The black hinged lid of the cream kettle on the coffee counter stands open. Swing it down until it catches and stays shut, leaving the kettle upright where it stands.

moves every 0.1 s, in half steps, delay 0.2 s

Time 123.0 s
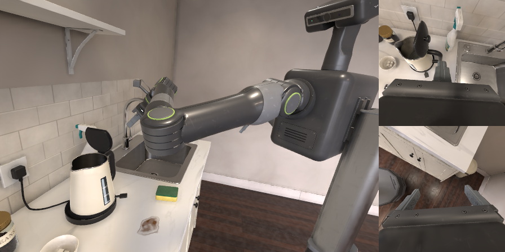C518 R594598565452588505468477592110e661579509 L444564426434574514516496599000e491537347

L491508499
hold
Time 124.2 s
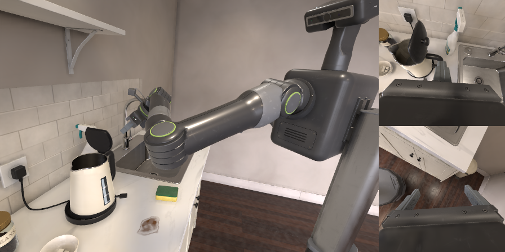C518 R594598565452588505468477592110e661579509 L439570427431571515517496599000e493545348

hold
L502498499
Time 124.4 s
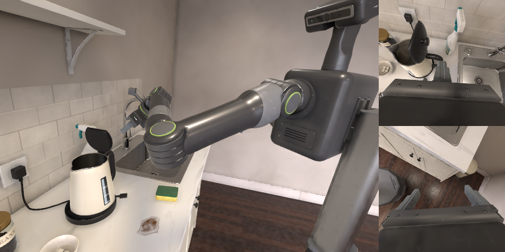C518 R594598565452588505468477592110e661579509 L439569427431571515517496599000e493545348

L483496499
L460496501
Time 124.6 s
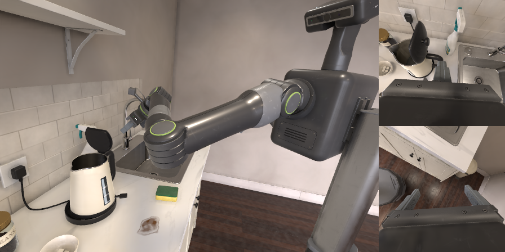C518 R594598565452588505468477592110e661579509 L439569427431571515517496599000e493545348

L446496495501498502500
L442496486499496504500
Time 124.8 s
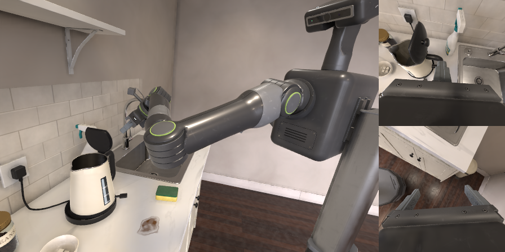C518 R594598565452588505468477592110e661579509 L437569427431571514517496599000e493545349

L450494466498496505500
L464490449497494503500
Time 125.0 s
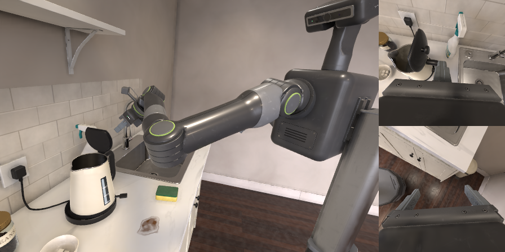C518 R594598565452588505468477592110e661579509 L431569427431571514516496599000e492545351

L476490436496494501500
L482494434496494501500
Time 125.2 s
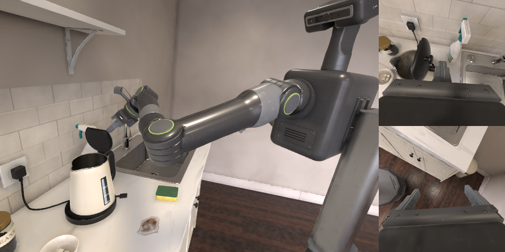C518 R594598565452588505468477592110e661579509 L425569424430570512514497599000e492544350

L484506436496494501500
L486522439496494501500
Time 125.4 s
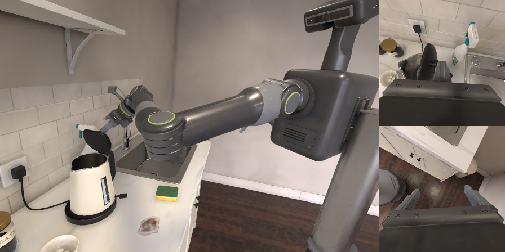C518 R594598565452588505468477592110e661580509 L421568417429570510512498599000e492537345

L489534443496496499500
L491540448497496499500
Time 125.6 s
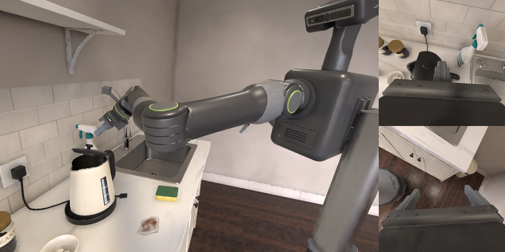C518 R594598565452588505468477592110e662580509 L419569410429570507510500600000e493531341

L497536459
L500530468498498501500
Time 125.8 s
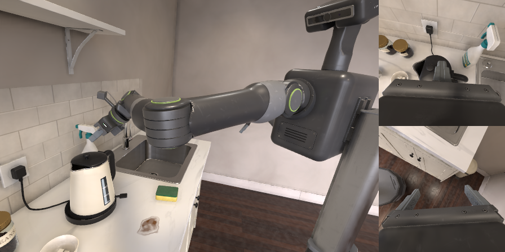C518 R594598565452588505468477592110e661579509 L418573404429570505508502600000e494528338

L502522480
L504520492
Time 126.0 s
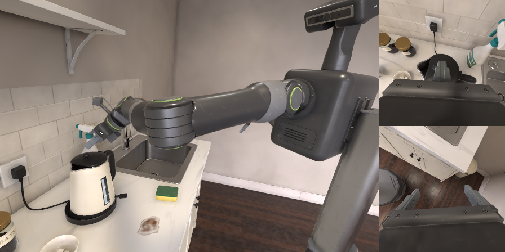C518 R594598565452588505468477592110e661579509 L416578400429570504507502600000e496528336

L505512496
hold
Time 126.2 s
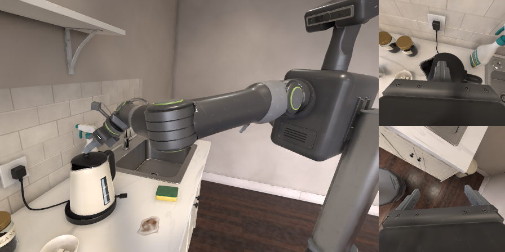C518 R594598565452588505468477592110e661579509 L416581397429570503507502600000e496529336

L501512496
hold
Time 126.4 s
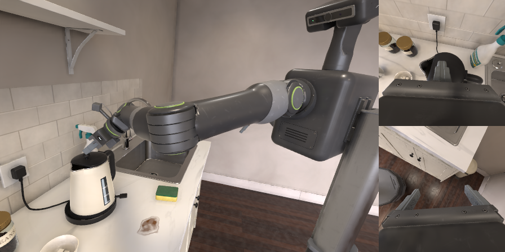C518 R594598565452588505468477592110e661579509 L417581397428569503507503600000e497530335

L501510496501498496540
L506500498499498496540
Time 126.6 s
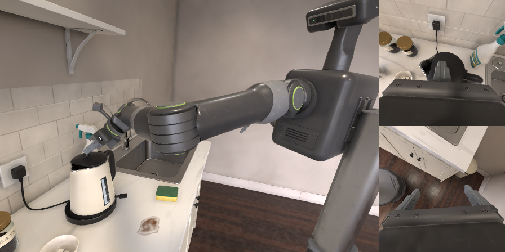C518 R594598565452588505468477592110e661579509 L417581397428569503507503600000e497530336

L513484500497498497540
L521466506495496498540
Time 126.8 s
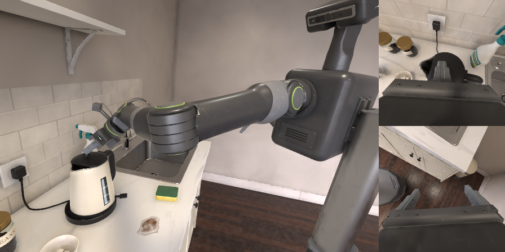C518 R594598565452588505468477592110e661579509 L416581397428569503506503600000e497530336

L530452509494494500540
L541448514494492500540
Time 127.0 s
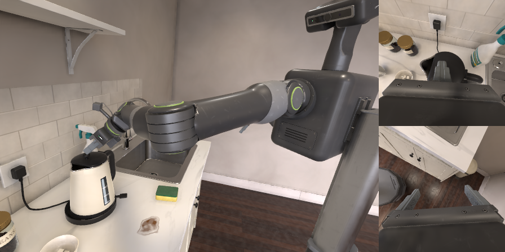C518 R594598565452588505468477592110e661580509 L417580398429570501506504600000e496529336

L548450517494490500540
L551456519491492499540
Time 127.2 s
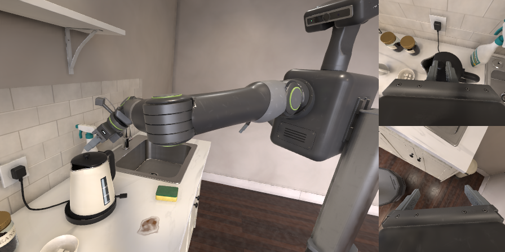C518 R593598565452588505468477592110e661579509 L420575399429570498503506600026e495525336

L549464519491492499540
L541474516494494500540
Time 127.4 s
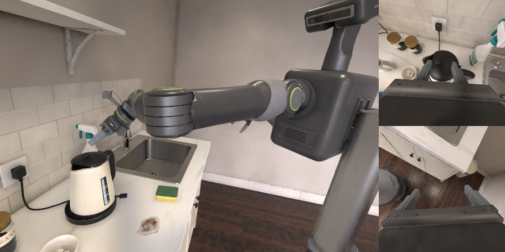C518 R594598565452588505468477592110e662579509 L425570401429570494500508600055e494523337

L534480512496496499500
L521488506497496499500
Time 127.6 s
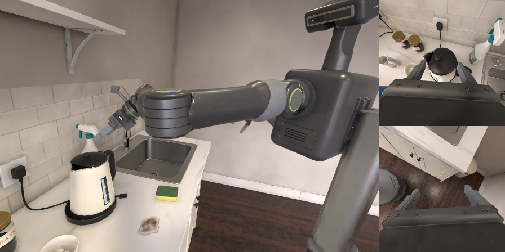C518 R594598565452588505468477592110e661579509 L430566403430570490497512599084e493525339

L511494501
hold
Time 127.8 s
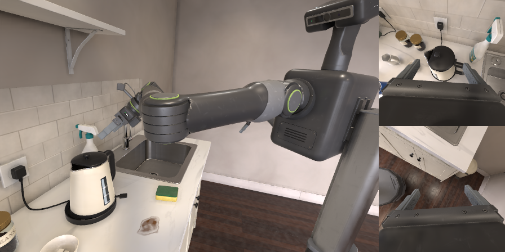C518 R594598565452588505468477592110e661579509 L433564405430570487496514599109e493527341

hold
hold
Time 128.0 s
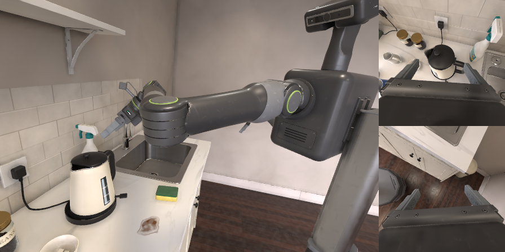C518 R594598565452588505468477592110e661579509 L434564405430571486495514599109e492529342

hold
hold
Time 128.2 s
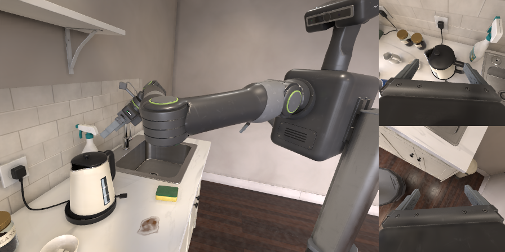C518 R594598565452588505468477592110e661579509 L434564405430570486495514599109e492529342

hold
hold
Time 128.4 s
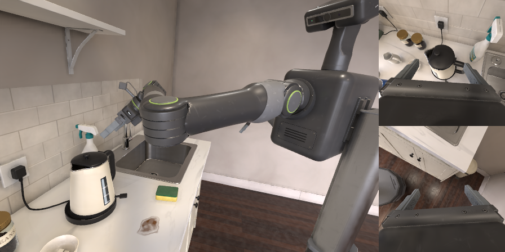C518 R594598565452588505468477592110e661579509 L434564405430570486495514599109e492529342

hold
hold
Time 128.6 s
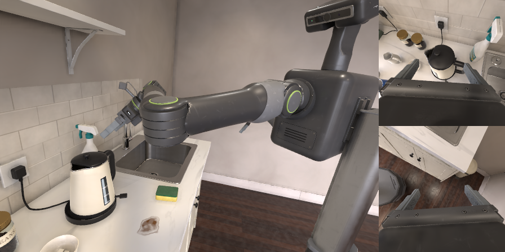C518 R594598565452588505468477592110e661579509 L434564405430570486495514599109e492529342

hold
hold
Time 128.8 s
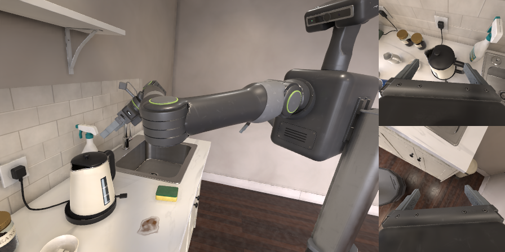C518 R594598565452588505468477592110e661579509 L434564405430570486495514599109e492529342

done
